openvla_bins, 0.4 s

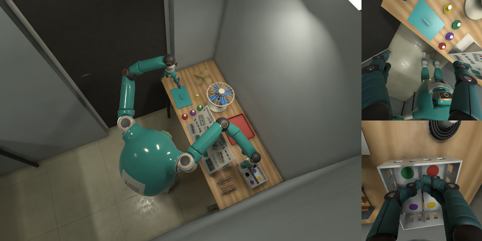R 495 328 1648, 9 40 91, 89 -44 10, 0, tips 0 -7 145, 12 7 146, -12 7 146. L -71 -269 1573, -1 41 91, 84 50 -21, 126, tips 0 75 145, 12 -74 147, -12 -74 147. Base. Camera 1681, 1 -40 -92

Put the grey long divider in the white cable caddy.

128 129 130 128 128 128 1 128 111 137 128 140 135 128 141 135 128 128 128 128 128 128 255 128 128 128 128 128 128 128 128 128 128 128 128
